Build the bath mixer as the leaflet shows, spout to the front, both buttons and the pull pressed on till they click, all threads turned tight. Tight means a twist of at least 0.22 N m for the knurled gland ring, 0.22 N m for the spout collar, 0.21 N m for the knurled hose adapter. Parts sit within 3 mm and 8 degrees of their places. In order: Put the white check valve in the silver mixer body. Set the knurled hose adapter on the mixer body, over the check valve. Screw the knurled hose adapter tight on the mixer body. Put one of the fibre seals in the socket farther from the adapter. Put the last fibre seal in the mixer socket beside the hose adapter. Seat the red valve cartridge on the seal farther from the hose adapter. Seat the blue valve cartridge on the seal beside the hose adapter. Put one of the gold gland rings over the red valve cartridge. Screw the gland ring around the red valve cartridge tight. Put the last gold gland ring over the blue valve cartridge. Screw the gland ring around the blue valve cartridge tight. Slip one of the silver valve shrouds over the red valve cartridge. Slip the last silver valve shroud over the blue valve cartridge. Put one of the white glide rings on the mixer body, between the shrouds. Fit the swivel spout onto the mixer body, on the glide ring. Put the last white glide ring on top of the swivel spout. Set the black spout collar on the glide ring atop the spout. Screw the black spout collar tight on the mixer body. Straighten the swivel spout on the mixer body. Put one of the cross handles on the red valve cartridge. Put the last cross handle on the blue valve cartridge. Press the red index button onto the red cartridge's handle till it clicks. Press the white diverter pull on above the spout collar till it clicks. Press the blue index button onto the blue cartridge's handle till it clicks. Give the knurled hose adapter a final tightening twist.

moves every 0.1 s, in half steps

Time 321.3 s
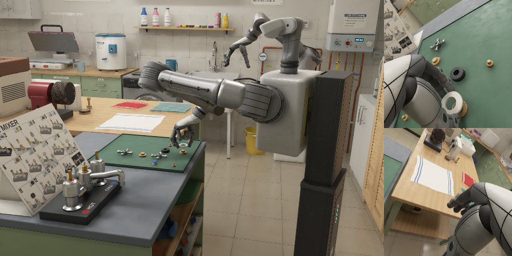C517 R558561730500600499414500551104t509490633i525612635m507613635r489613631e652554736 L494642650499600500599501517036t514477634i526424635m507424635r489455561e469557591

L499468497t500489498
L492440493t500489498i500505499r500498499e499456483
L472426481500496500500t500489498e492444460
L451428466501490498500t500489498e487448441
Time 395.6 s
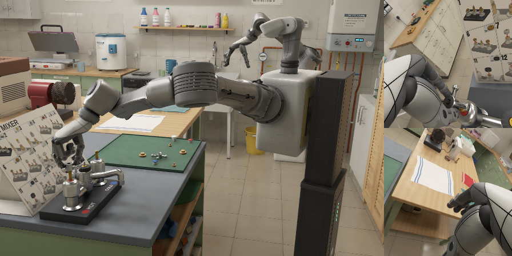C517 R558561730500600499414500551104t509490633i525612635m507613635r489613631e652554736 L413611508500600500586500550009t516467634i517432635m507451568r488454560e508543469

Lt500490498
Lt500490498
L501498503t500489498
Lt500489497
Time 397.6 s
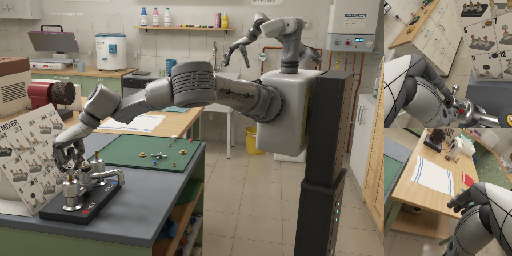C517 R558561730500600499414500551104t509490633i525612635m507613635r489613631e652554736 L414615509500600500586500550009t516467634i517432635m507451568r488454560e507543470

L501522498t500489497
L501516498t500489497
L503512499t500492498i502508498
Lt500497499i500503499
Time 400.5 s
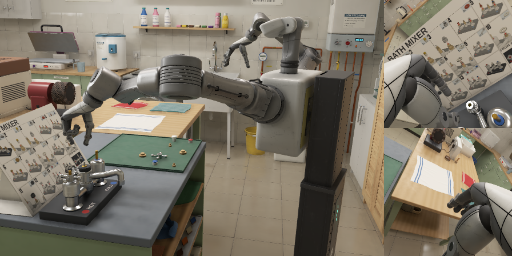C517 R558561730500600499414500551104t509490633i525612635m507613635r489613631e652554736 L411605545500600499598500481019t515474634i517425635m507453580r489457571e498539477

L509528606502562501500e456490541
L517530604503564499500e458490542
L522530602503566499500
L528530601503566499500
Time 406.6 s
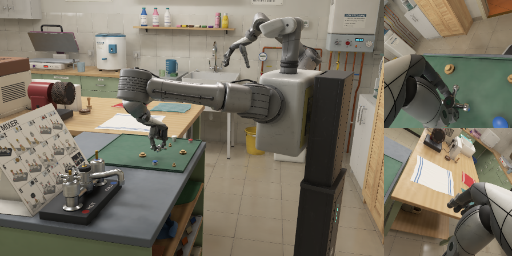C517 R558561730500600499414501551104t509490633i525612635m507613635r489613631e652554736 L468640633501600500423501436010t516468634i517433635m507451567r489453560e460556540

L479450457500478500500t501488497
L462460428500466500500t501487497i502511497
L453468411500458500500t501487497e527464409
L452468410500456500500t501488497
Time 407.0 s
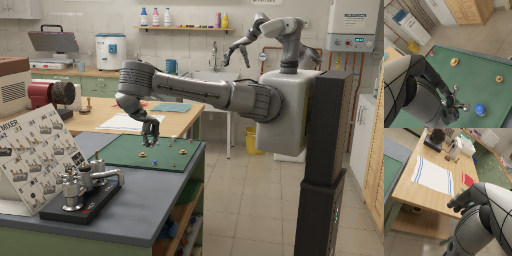C517 R558561730500600499414500551104t509490633i525612635m507613635r489613631e652554736 L461631621500600500439501421009t516468634i517433636m507451567r489453560e464548524

L452466413500456500500t501488497
L452468413498456499500t501489497i502512496
L452468413498456499500t501489497
L454468414499456502500t501488497i501512496e548476428
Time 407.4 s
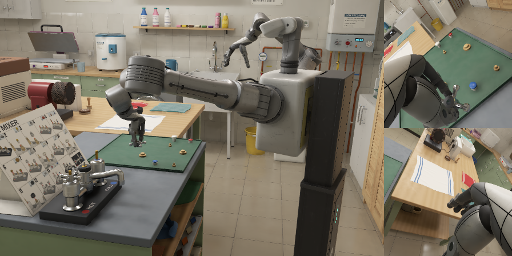C517 R558561730500600499414500551104t509490633i525612635m507613635r489613631e652554736 L449623600501600500472500404009t516468634i517433635m507451567r489453560e473543505

L452468413499456502500e549478434
L454468414500456500500e549484438
L452468413500456500500
L452468413499458502500
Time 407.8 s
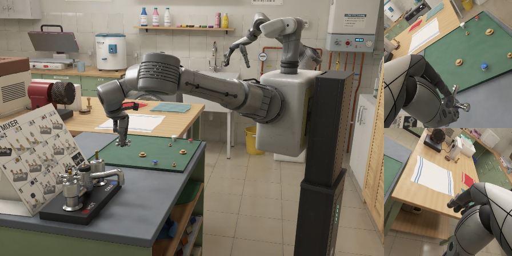C517 R558561730500600499414500551104t509490633i525612635m507613635r489613631e652554736 L438617581500600501505501400009t516468634i517433635m507451567r489453560e484540490

L454468414497458501500
L454468414498456499500
L454468414500456500500
L455470416499458502500
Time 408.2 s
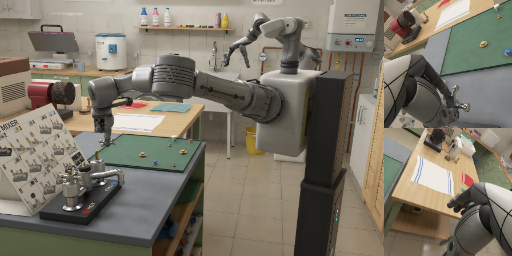C517 R558561730500600499414500551104t509490633i525612635m507613635r489613631e652554736 L428610563501600501537500407009t516468634i517433635m507451567r489453560e495540480

L460476427499464502500
L469486444499470502500
L484502469497482501500
L496512491t501488497
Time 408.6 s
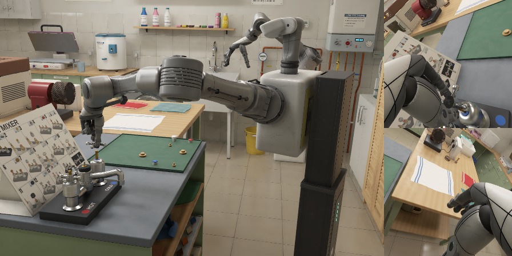C517 R558561730500600499414500551104t509490633i525612635m507613635r489613631e652554736 L422609553500600500553500415009t516468634i517433635m507451567r489453560e499540475

L502514501t501488497
L502512501t501488497
Lt501488497
Lt501488497
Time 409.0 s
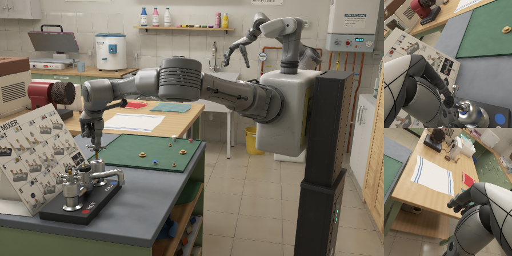C517 R558561730500600499414500551104t509490633i525612635m507613635r489613631e652554736 L422611553500600499553499415010t516468634i517433635m507451567r489453560e499541476

Lt501488497
L503498499t501488497
Lt501488497
L503498499t501488497
Lt501488497
L504498500502500501500t501488497
Lt501488497
Lt501488497
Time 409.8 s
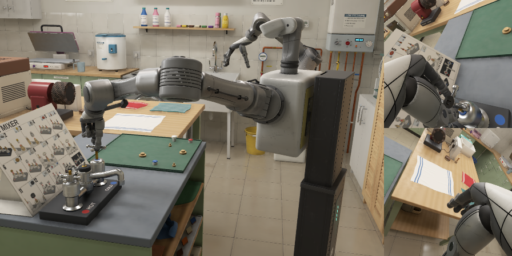C517 R558561730500600499414500551104t509490633i525612635m507613635r489613631e652554736 L422611553500600500553500415010t516468634i517433635m507451567r489453560e499541475

Lt501488497
Lt501488497
L503500499500502500500t501488497
L502502501500506500500t501488497
L502504501500508500500t501488497
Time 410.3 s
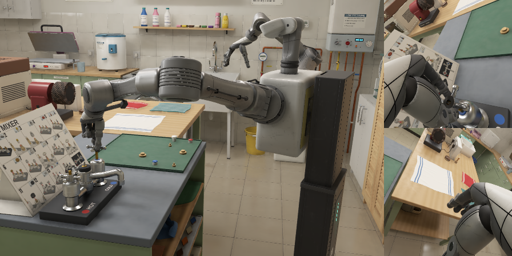C517 R558561730500600499414500551104t509490633i525612635m507613635r489613631e652554736 L422612553500600500551500414010t516468634i517433635m507451567r489453560e499541476

L502506501t501488497
L501504498t501488497
Lt501488497
L503498499t501488497
Lt501488497
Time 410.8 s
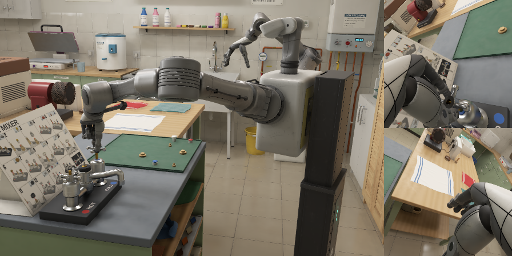C517 R558561730500600499414500551104t509490633i525612635m507613635r489613631e652554736 L422613553500600500550500413010t516468634i517433635m507451567r489453560e498541476

Lt501488497
L503504499t501488497
L503516499t501488497
L501524498t501488497
L501524498t501488497
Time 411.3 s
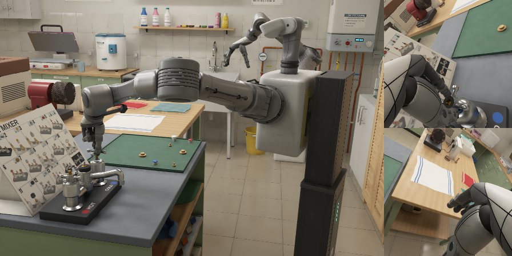C517 R558561730500600499414500551104t509490633i525612635m507613635r489613631e652554736 L422616553500600500550500413010t516468634i517433635m507451567r489453560e498541476

L503520499t501488497
L503512499t501488497
L503506499t500494499i501506499
Lt500501500i500501500
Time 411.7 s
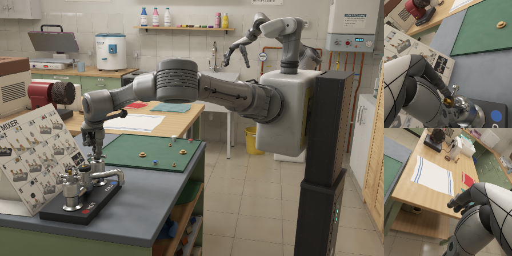C517 R558561730500600499414500551104t509490633i525612635m507613635r489613631e652554736 L422620553500600500550500413010t515468634i516433635m507451567r489453560e497542477

Li500499500
hold
Lt500500499i500499500
Lt500501500i500499500
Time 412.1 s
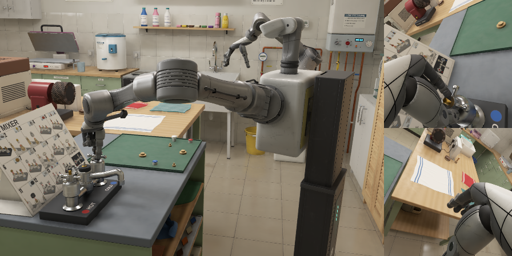C517 R558561730500600499414500551104t509490633i525612635m507613635r489613631e652554736 L422620553500600500550500413012t515470634i516431636m507451567r489453560e497542477

Lt499505500i500495500m500500501
Li500495499m500500502r500502505
Lt500503500i500496500m500502508
Lm499502508r500501506
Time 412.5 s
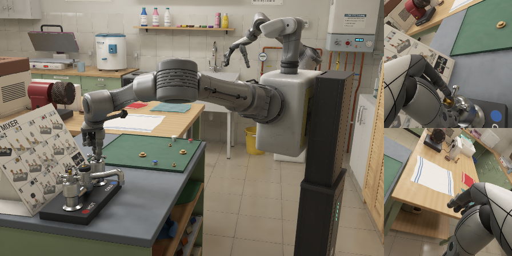C517 R558561730500600499414500551104t509490633i525612635m507613635r489613631e652554736 L422620553500600500550500413019t515474634i516426635m507452571r489455564e497542477

Lm499501508r500501506
Lm500500502r500501505
Lm500500502
Lm500500502r500501502
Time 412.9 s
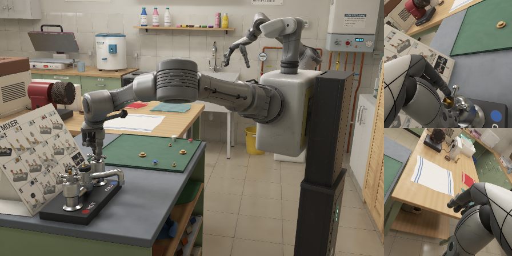C517 R558561730500600499414500551104t509490633i525612635m507613635r489613631e652554736 L422620553500600500550500413019t515474634i517425636m507453577r489456570e497542477

hold
L503484499m500500502
L503458499
L513440513500506500500
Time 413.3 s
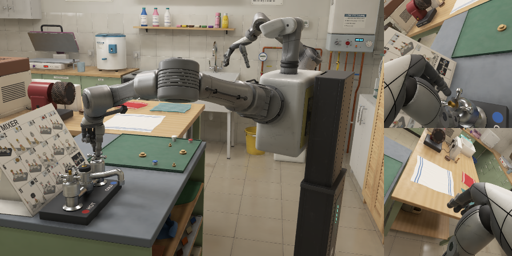C517 R558561730500600499414501551104t509490633i525612635m507613635r489613631e652554736 L422614554500600500549500413019t515474634i517425636m507454580r489457571e498542476

L531438530500514500500
L549458551500522500500t500499500e498484508
L563488566500528500500
L571508576500532500500t500499500i500501500
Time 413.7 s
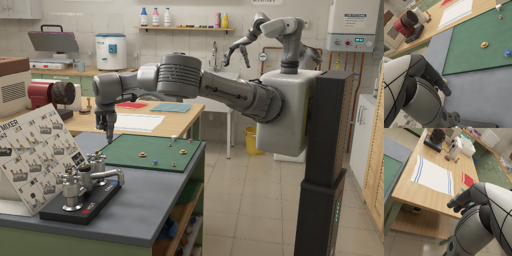C517 R558561730500600499414500551104t509490633i525612635m507613635r489613631e652554736 L431607563499600500536500407018t515474634i517425636m507454580r489457571e498539477

L574520575499532497500
L574520575501532498500
L573520577501532498500
L572520578501532498500
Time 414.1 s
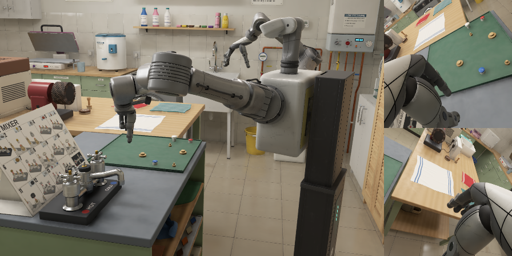C517 R558561730500600499414500551104t509490633i525612635m507613635r489613631e652554736 L447612580500600499513499401017t515473634i517425636m507454580r489457571e492539482

L569520579501532498500
L565520582501534498500e450492559
L562520582502534501500e448492567
L561518584502534501500e446498575
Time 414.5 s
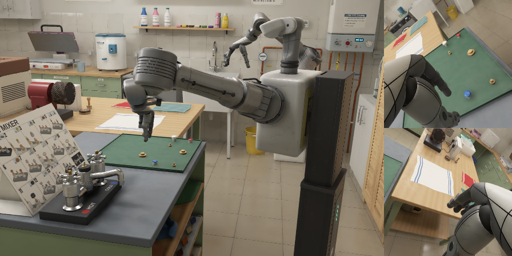C517 R558561730500600499414500551104t509490633i525612635m507613635r489613631e652554736 L462617600500600499485499401017t515473634i517425636m507454580r489457571e482537495

L560520586501532498500e445504579
L558520586501532498500e446508589
L554520589503534499500e449510596
L551518589503534499500e453514600
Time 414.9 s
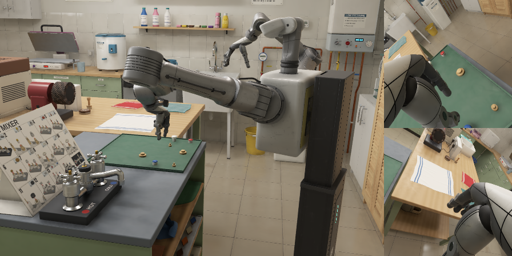C517 R558561730500600499414500551104t509490633i525612635m507613635r489613631e652554736 L474622619500600499461500408017t515473634i517425636m507454580r489457571e471538513

L551520589500532500500e458516608
L548520590500532500500e463524611
L546520591503532499500e469532612
L542518593503532499500e477536612
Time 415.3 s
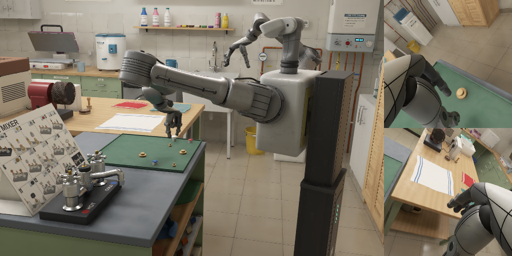C517 R558561730500600499414500551104t509490633i525612635m507613635r489613631e652554736 L485626640500600499439500420017t515473634i517425636m507454580r489457571e463543537

L539518594502532501500e483542616
L537520593502532501500e491546616
L536518594502532501500e500548617
L534518595502532501500e509550617
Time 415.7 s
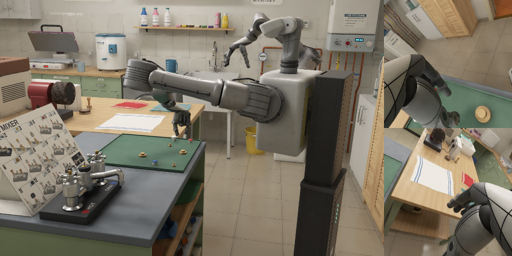C517 R558561730500600499414501551104t509490633i525612635m507613635r489613631e652554736 L493631661500600499422499438017t515473634i517425636m507454580r489457571e461551562

L531518596503532499500e517554618
L530518598503532499500e528554620
L531518596502532501500e539552624
L528516585502528501500e544546609
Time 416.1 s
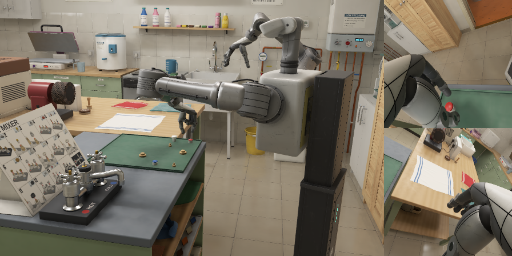C517 R558561730500600499414501551104t509490633i525612635m507613635r489613631e652554736 L498635680501600499410500456017t515473634i517426636m507454580r489457571e467562588

L522516565502522501500e542538586
L513512541502514501500e532524559
hold
hold
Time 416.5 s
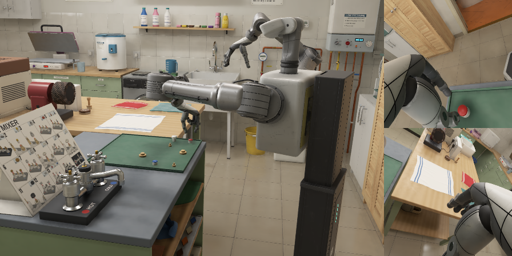C517 R558561730500600499414501551104t509490633i525612635m507613635r489613631e652553736 L501637690500600499406500466017t515473634i517426636m507454580r489457571e473567600

hold
hold
hold
hold
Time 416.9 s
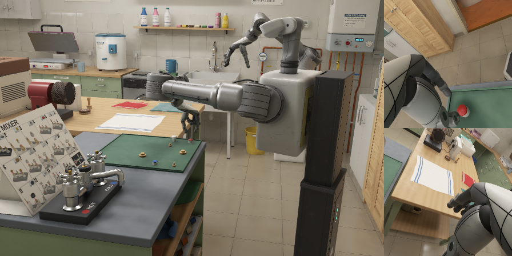C517 R558561730500600499414500551104t509490633i525612635m507613635r489613631e652554736 L501637690500600500406500466017t515473634i517426636m507454580r489457571e473567600

hold
L500498496
hold
hold
hold
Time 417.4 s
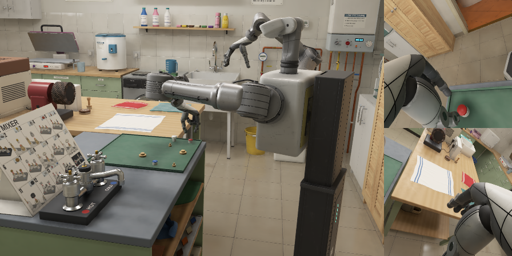C517 R558561730500600499414500551104t509490633i525612635m507613635r489613631e652554736 L501637689500600500406500466017t515473634i517426636m507454580r489457571e473567599

L500520496
L500540496
L500546496
L502538497
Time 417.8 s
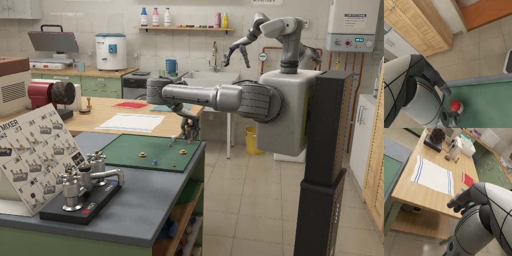C517 R558561730500600499414500551104t509490633i525612635m507613635r489613631e652554736 L501645689501600500406500466017t515473634i517426636m507454580r489457571e473572600

L502530497
L500520496
L500510496
hold
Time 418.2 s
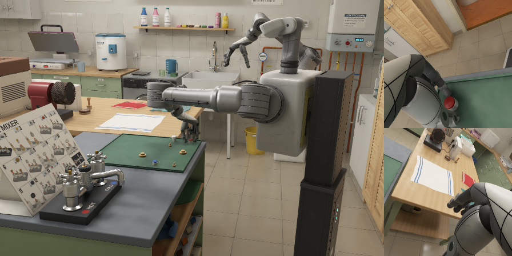C517 R558561730500600499414500551104t509490633i525612635m507613635r489613631e652554736 L501649689500600500406500466017t515473634i517426636m507454580r489457571e474575600

hold
Lt500497500i499504500
Lt501496500i500506500
Lt501496500
Lt501496500i501507499
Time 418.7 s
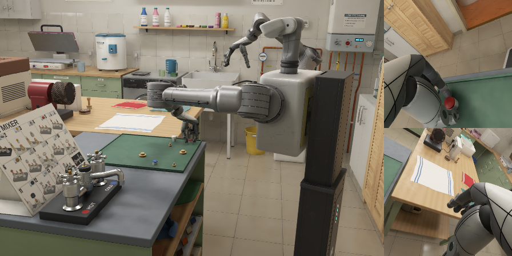C517 R558561730500600499414500551104t509490633i525612635m507613635r489613631e652554736 L501649689500600500406500466011t515469634i516430636m507454580r489457571e474575600

Li501507499
Lt500497501i500506500
Lt500499500i500502500
Lt500495498i500505498m500499499r500499499
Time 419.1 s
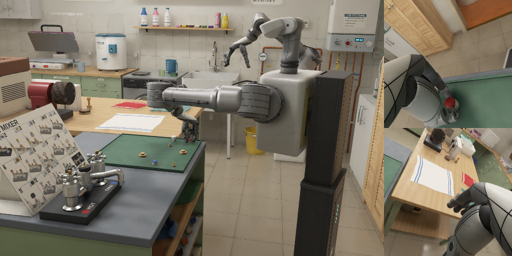C517 R558561730500600499414500551104t509490633i525612635m507613635r489613631e652554736 L501649689500600500406500466008t515468635i517433636m507453580r489457571e474575600

Lt501490497i502509497m500500496r500500497
Lt500491497i501509497r500500497
L501492498t500490498i501510497m500500497r500500497e505488508
L502478497t500491498i501510497m500500497r500500497e502480504
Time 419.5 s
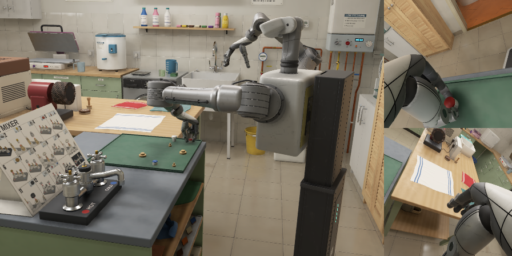C517 R558561730500600499414500551104t509490633i525612635m507613635r489613631e652554736 L501648689500600500406500466007t516466634i517434635m507453576r489457568e474574600

L501466498t500491498m500500497r500500497e501480503
L502466497t500491497m500500497r500500497e498486499
L502472497t500491497m500500497r500499497
Lt500491497m500500497r500499497
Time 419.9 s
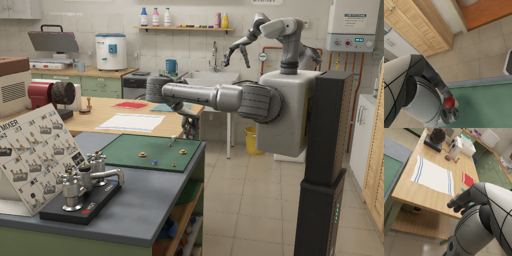C517 R558561730500600499414501551104t509490633i525612635m507613635r489613631e652554736 L501642689500600500406500466007t516466634i517434635m507453572r489456564e473570599

Lt500491498m500500497r500499497
Lt500491498m500500497r500499498
L499498497t500491498m500499498r500499498
L499482497t500491497m500499498r500499499
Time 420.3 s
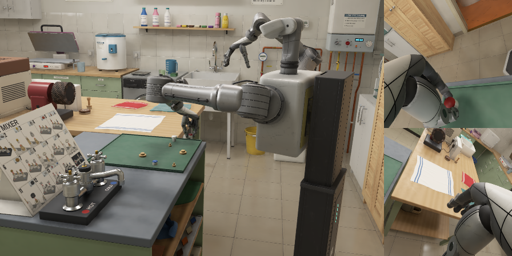C517 R558561730500600499414500551104t509490633i525612635m507613635r489613631e652554736 L501642689500600500406500466007t516467634i517434635m507452569r489455561e473570600

L500454496t500491497r500499499
L497426489500496500500t500491497
L491406476500490500500t500491498e485442470
L481408454500482500500t500491498e476432443
